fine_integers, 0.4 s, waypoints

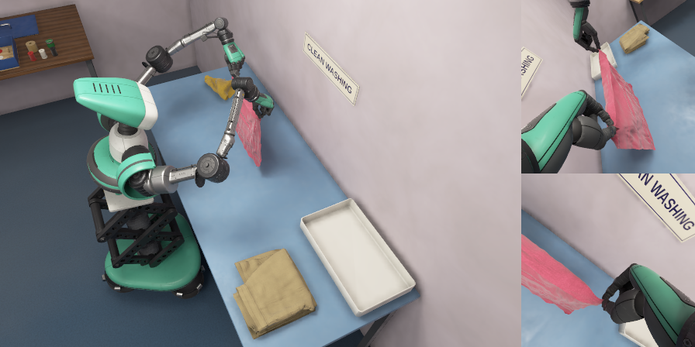R 582 -143 1198, -9 -1 -100, 100 3 -9, 0, tips 13 43 122, 17 54 124, 7 45 63, -10 43 56, -22 42 51. L 585 166 1198, 0 0 -100, -18 98 0, 0, tips 16 -42 123, 17 -55 124, 6 -45 63, -10 -43 56, -22 -42 51. Base. Camera 43 -1249 2320, 28 57 -77, 91 -42 2
58236,-14303,119824,-21441,-22167,1007,0,1349,4333,12194,1652,5356,12421,685,4524,6285,-1046,4285,5593,-2208,4178,5077,58456,16623,119791,2804,-31274,43,0,1570,-4169,12297,1653,-5527,12439,633,-4534,6271,-1004,-4278,5601,-2187,-4213,5057,0,0,0

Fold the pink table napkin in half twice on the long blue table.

58241,-14299,119828,-21448,-22163,1001,13,1894,7050,10724,2296,2473,10735,681,4529,6284,-1066,4304,5580,-2168,4177,5065,58460,16630,119793,2804,-31275,44,0,1959,-7169,10694,2239,-2531,10736,626,-4457,6283,-1056,-4230,5562,-2147,-4214,5045,-4,-1,0
